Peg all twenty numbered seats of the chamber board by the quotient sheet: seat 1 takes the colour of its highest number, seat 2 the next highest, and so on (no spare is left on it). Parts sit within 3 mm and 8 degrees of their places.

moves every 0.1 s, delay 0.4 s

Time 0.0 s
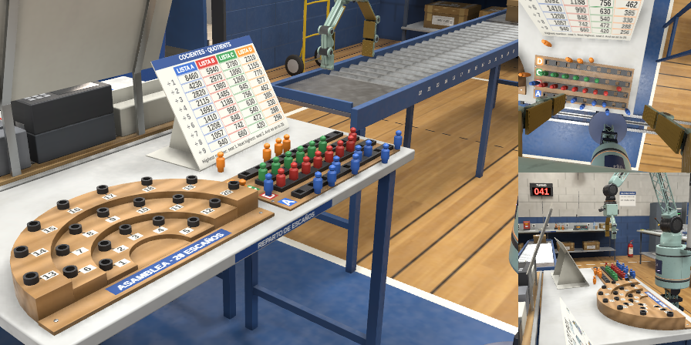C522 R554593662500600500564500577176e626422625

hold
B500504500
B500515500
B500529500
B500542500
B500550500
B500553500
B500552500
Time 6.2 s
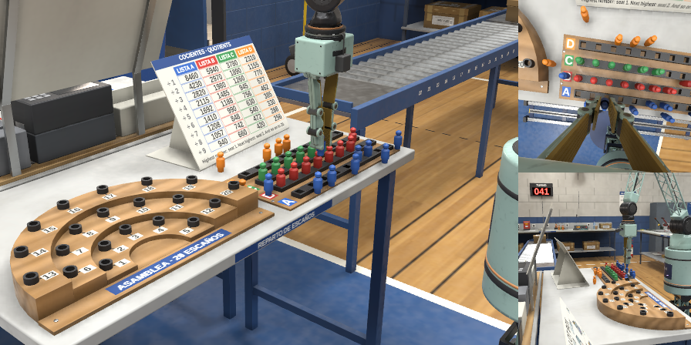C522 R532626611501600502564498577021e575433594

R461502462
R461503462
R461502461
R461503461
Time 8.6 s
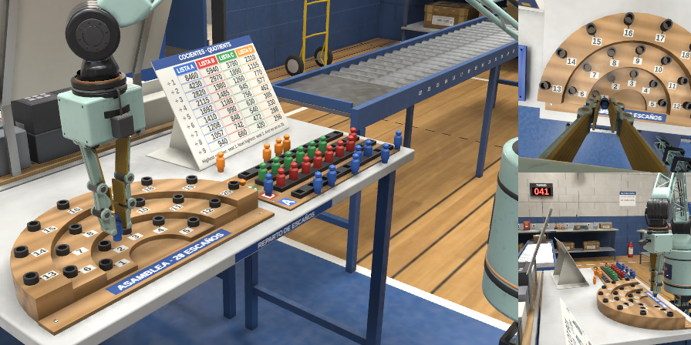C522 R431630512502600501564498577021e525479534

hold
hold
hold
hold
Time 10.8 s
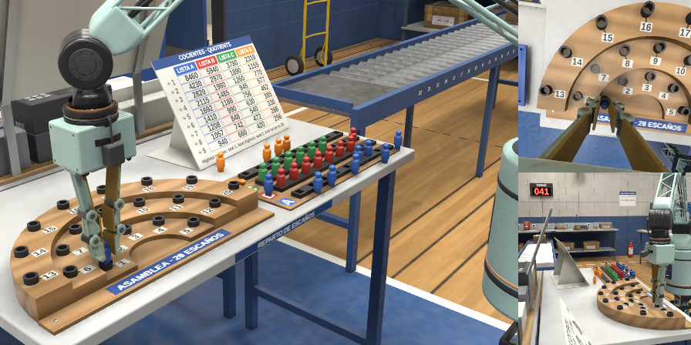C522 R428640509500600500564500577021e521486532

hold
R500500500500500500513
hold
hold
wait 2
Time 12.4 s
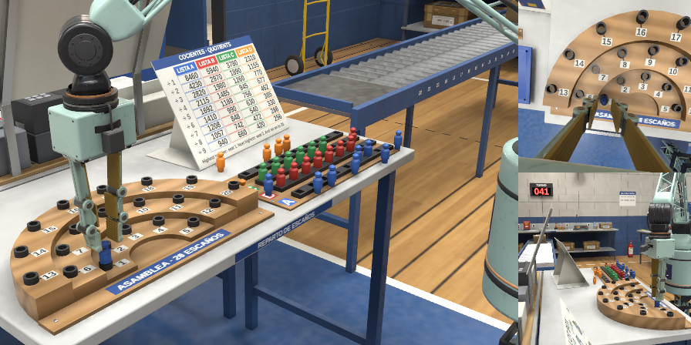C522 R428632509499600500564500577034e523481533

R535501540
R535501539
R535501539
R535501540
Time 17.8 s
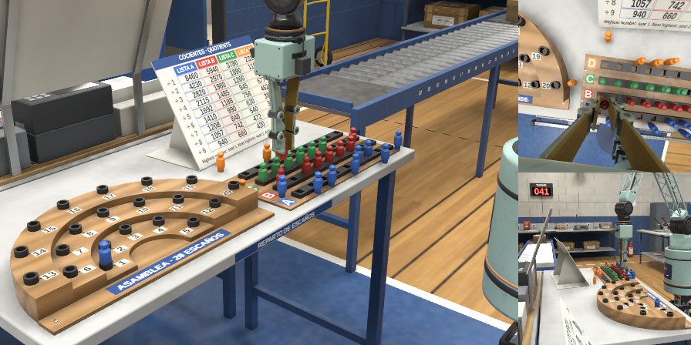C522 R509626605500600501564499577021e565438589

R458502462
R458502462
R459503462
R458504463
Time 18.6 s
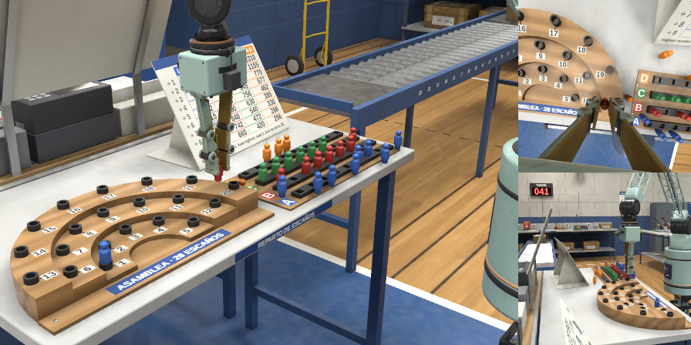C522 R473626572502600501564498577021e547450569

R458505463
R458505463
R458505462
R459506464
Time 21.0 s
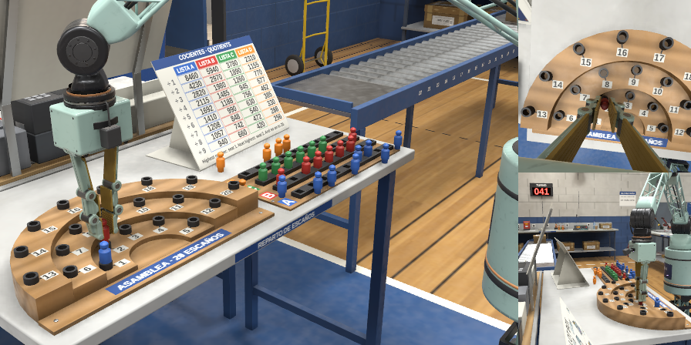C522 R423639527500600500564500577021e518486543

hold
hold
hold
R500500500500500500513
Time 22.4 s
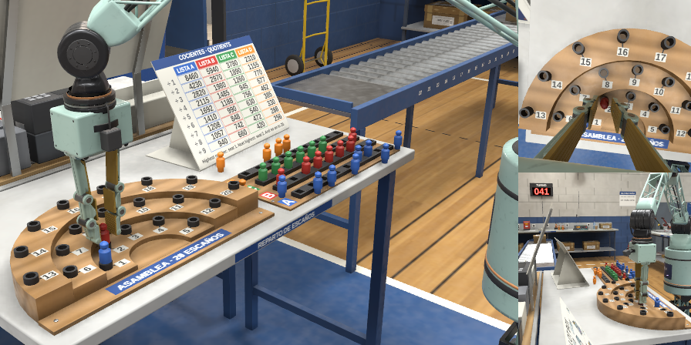C522 R423639527500600500564500577034e518486543

R539496529500503499500
R544500532500504499500
R545502533500504499500
R544502534500504498500
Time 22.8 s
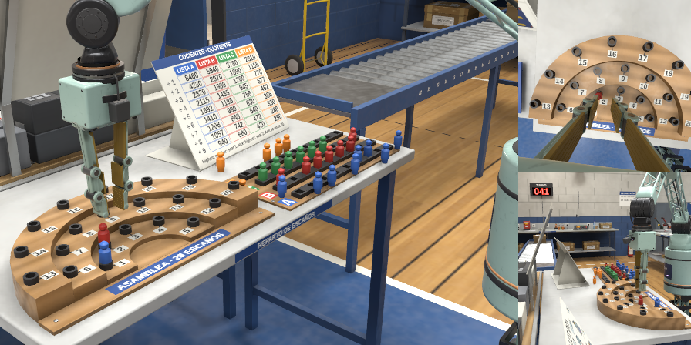C522 R429627531499600500565500576034e524477545

R544501533501504498500
R545502534501504497500
R545501533501504497500
R544502533501503498500
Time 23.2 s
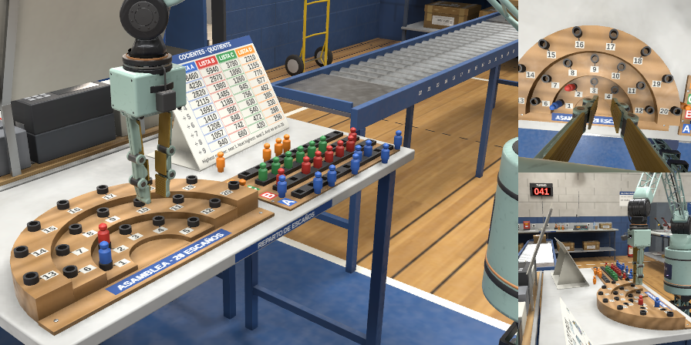C522 R448627545498600499569502572034e534463553

R545502533501503498500
R544502534501504498500
R544502534501504497500
R544502533501504497500
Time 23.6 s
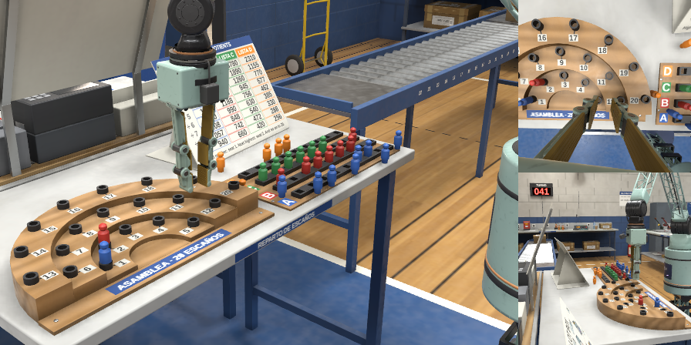C522 R467628560498600499574502567034e543454561

R544502533501504498500
R544502533501504498500
R541503531501503498500
R536506527501503498500
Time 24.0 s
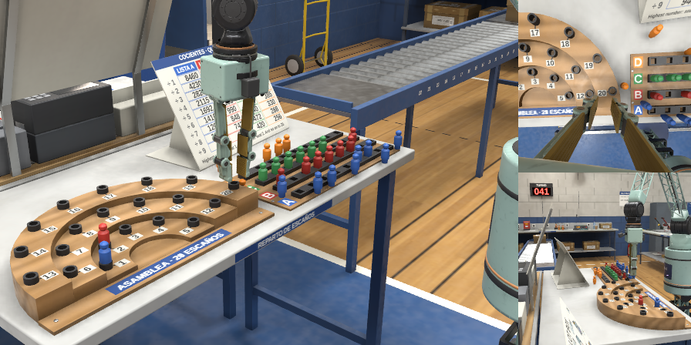C522 R487629575498600499577502563034e552446570

R525508519
R514508511501501498500
R506507505
hold
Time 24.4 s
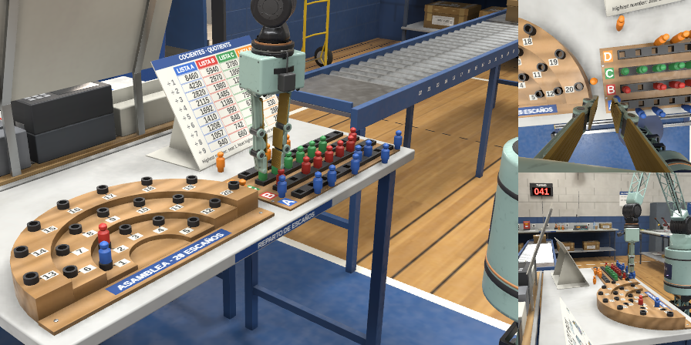C522 R505630589498600499581502559034e560441580

hold
hold
R499512499
R499523499
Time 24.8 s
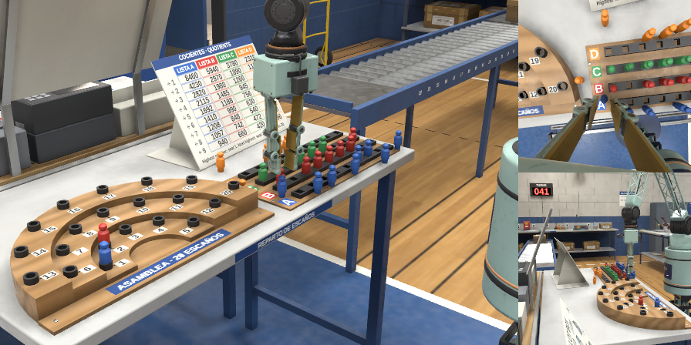C522 R511633593499600499582501558034e560441584

R498527500
R500521500
R500512500
hold
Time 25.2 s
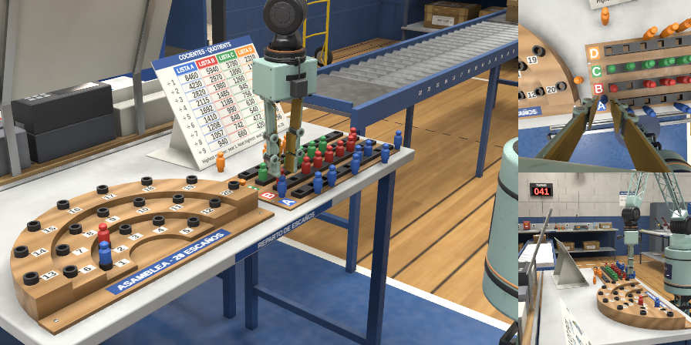C522 R511636593500600500582500558034e558442584

hold
hold
R500500500500500500481
R500500500
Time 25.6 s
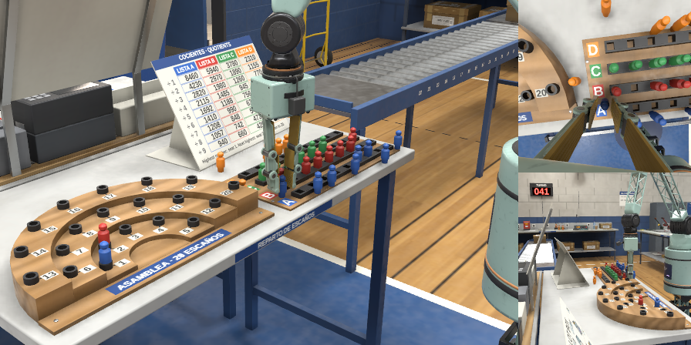C522 R510644593500600500582500558034e550449585

hold
hold
R500499500
R500493500
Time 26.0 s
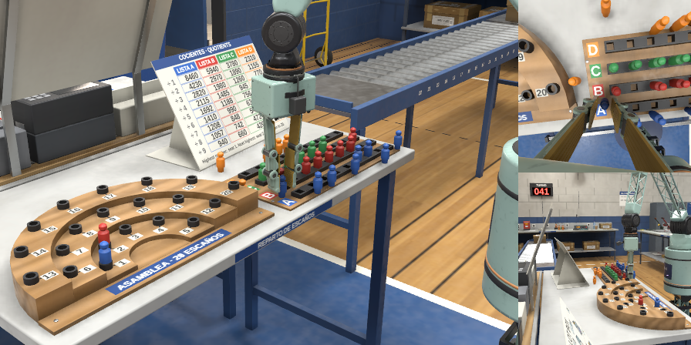C522 R510644593500600500582500558029e551448585

R500484500500500500490
R497473498
R492466495
R479470487500498499500
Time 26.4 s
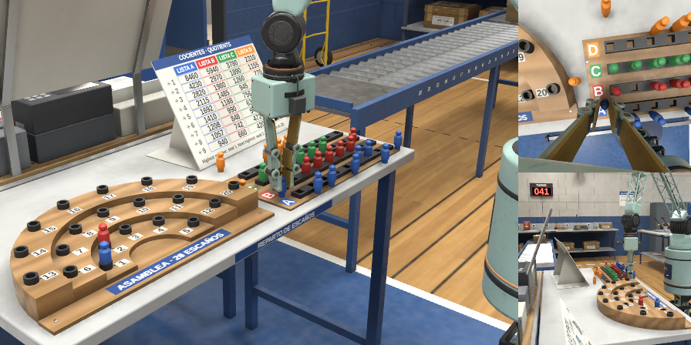C522 R510643593500600500582500558021e551448585

R465480479500496499500
R456488474500496499500
R454492472500496500500
R453496471499496501500
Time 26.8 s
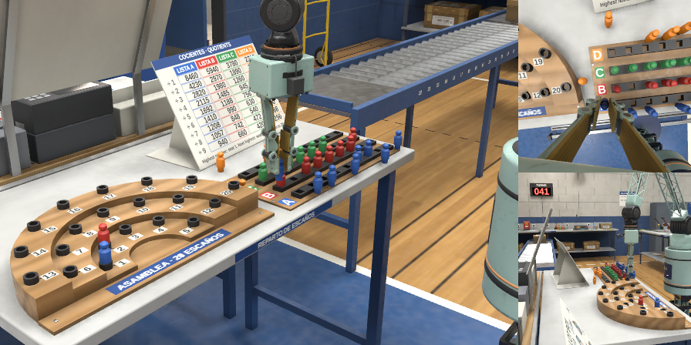C522 R508631591499600500581501558021e559441583

R452500471499495502500
R452503471499495502500
R453505471499496502500
R452506471499496502500
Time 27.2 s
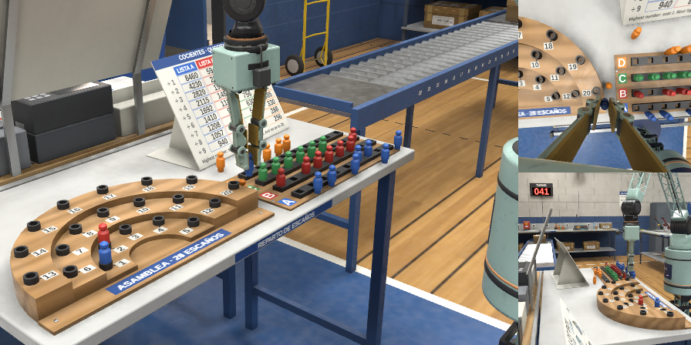C522 R489625580502600501578498563021e556443575

R453505471498496502500
R453505472499496502500
R453506472499495503500
R453506471499495503500
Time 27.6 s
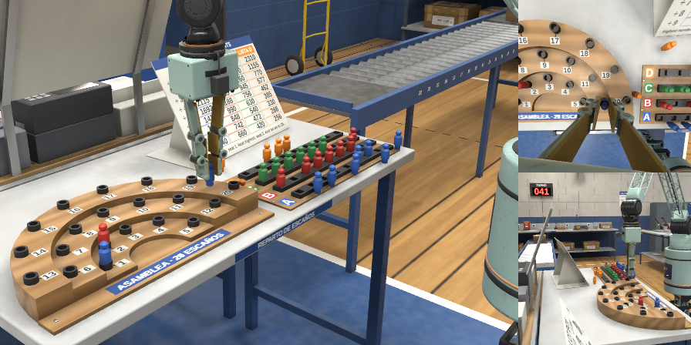C522 R468626567502600501573497568021e546451567

R454506472499496503500
R458510475499496502500
R465515479499496502500
R478518487
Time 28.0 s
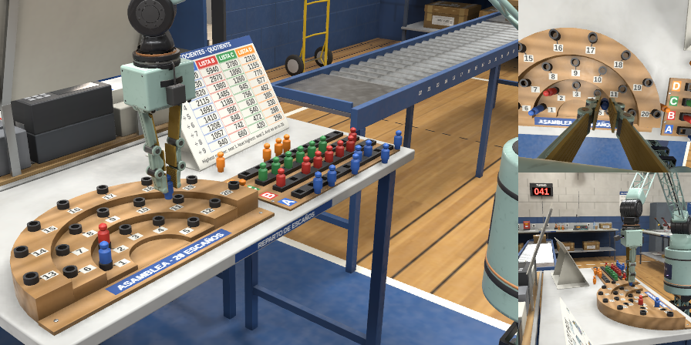C522 R448628555502600501569498573021e534462560

R491517494499499503500
R497510499
hold
hold
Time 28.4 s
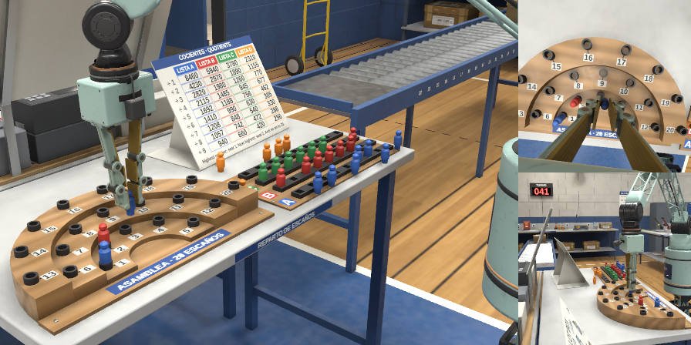C522 R431633544503600501564498576021e524476553

hold
R500501500
R500502500
R500504501
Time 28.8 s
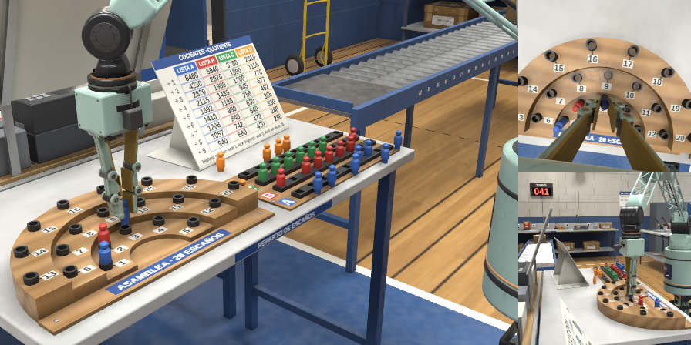C522 R430636544500600500564500577021e522478553

R500505501
R500505500
R500504500
R500504500
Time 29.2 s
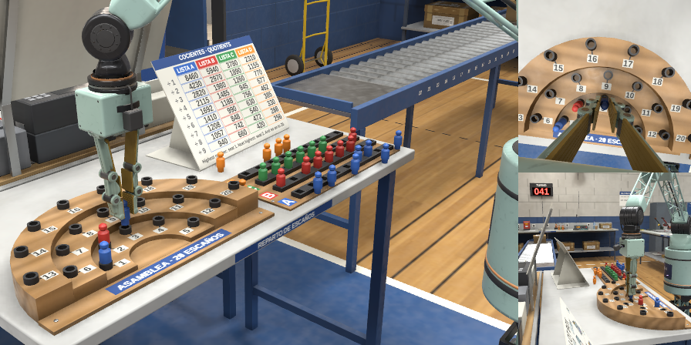C522 R430637544500600500564500577021e522478553

R500505500
R500506500
R500505500
R501503500
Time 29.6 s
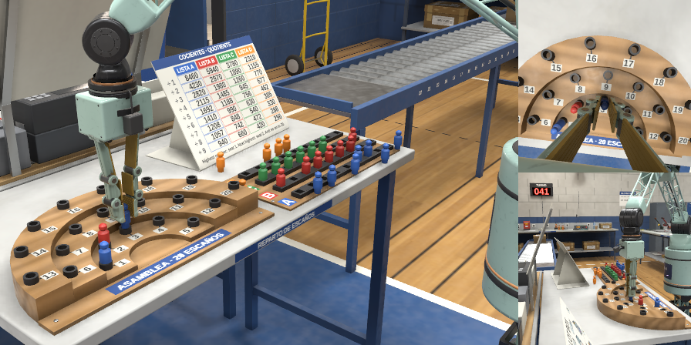C522 R430638544500600500564500577021e521479553

R500502500
hold
hold
R500501500500500500513
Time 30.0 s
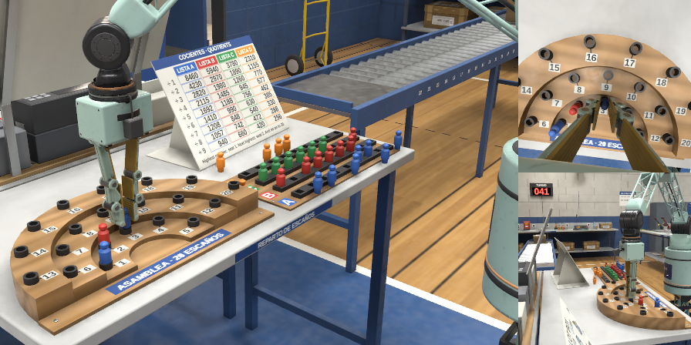C522 R430641544500600500564500577021e520481553

hold
hold
hold
hold
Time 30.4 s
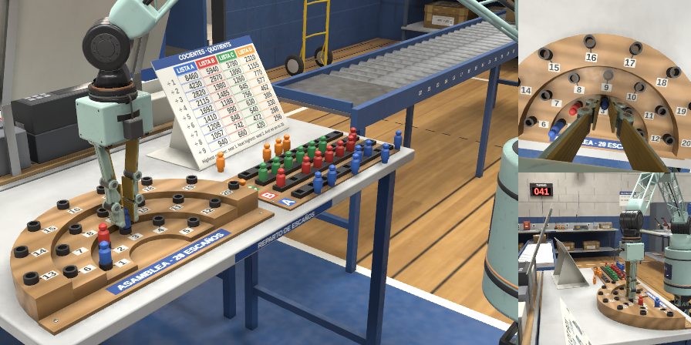C522 R430641544500600500564500577021e520481553

hold
R500496500
R500488500
R502477501
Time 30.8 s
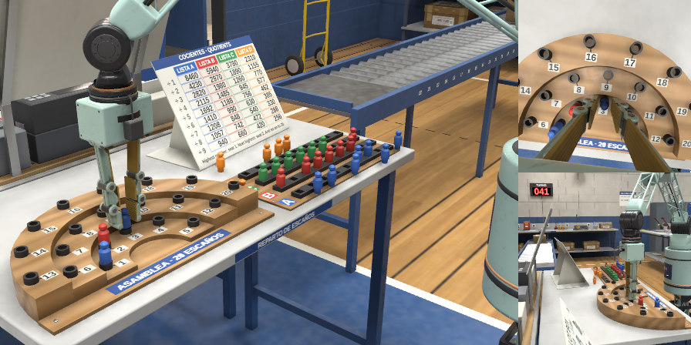C522 R430641544500600500564500577034e520481553

R503468503
R511469511
R522480522
R531492531
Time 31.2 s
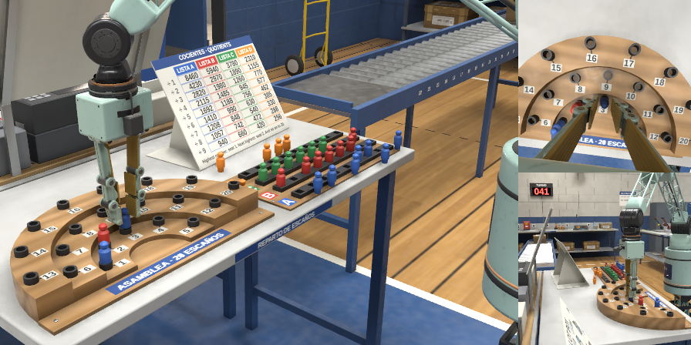C522 R430637544500600500564500577034e521480553

R537499536
R540501538
R540502539
R540502539
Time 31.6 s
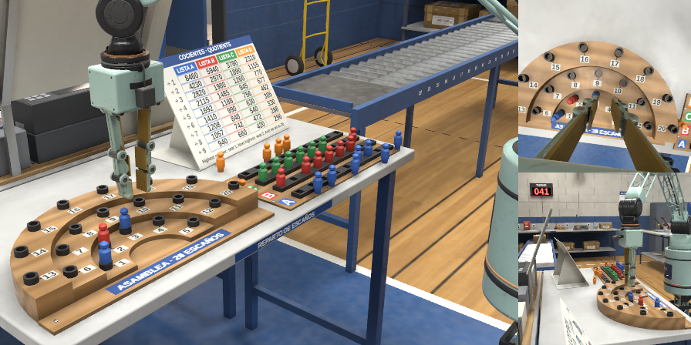C522 R437627551499600500564501577034e528470556

R540502539
R540502539
R540502538
R540502538
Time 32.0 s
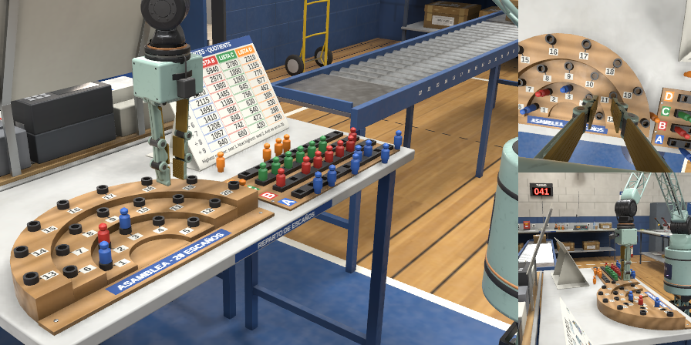C522 R454627567498600499564502577034e537459566

R540502539
R539502539
R540502539
R538503537
